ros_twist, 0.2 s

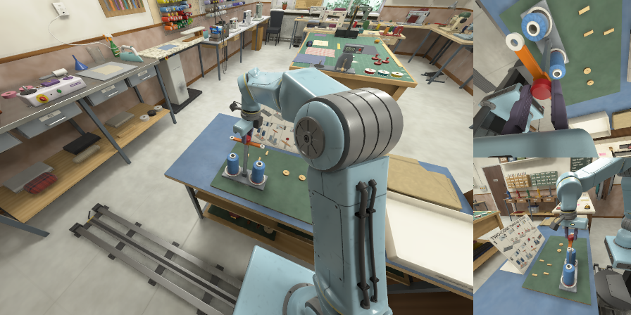R 472 360 276, 0 0 -100, 98 -22 0, 29. Base. Head 23 48. Camera 12 216 676, 62 26 -74, 39 -92 0

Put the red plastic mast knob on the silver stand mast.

twist: {linear: {x: -0.003, y: -0.007, z: 0.000}, angular: {x: 0.00, y: 0.00, z: -0.36}}
gripper: {position: 0.000}
cmd_vel: {linear: {x: 0.000, y: 0.000}, angular: {z: 0.00}}
head: {pan: 0.00, tilt: 0.00}
